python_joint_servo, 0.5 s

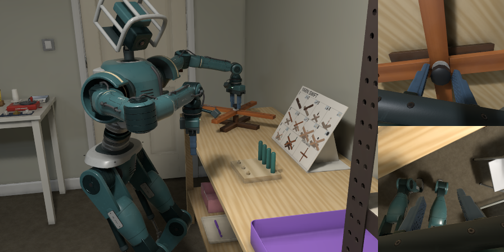R joints 93 42 -89 128 93 -90 68, 332 -121 172, 0 1 -100, 33 -95 -1, 58. L joints 52 99 -68 71 101 -77 -153, 279 695 116, 0 1 -100, -82 57 0, 42. Torso joints 367. Base. Camera 781 -1296 659, -35 89 -31, 93 36 -3
right.servo_j([1.619, 0.730, -1.557, 2.241, 1.627, -1.578, 1.179])
right.gripper.move(0.058)
left.servo_j([0.905, 1.734, -1.190, 1.243, 1.756, -1.336, -2.667])
left.gripper.move(0.042)
torso.move(0.367)
base.move(0.000, 0.000, 0.000)

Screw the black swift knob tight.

right.servo_j([1.620, 0.729, -1.557, 2.241, 1.628, -1.579, 1.179])
left.servo_j([0.949, 1.729, -1.213, 1.234, 1.749, -1.355, -1.496])
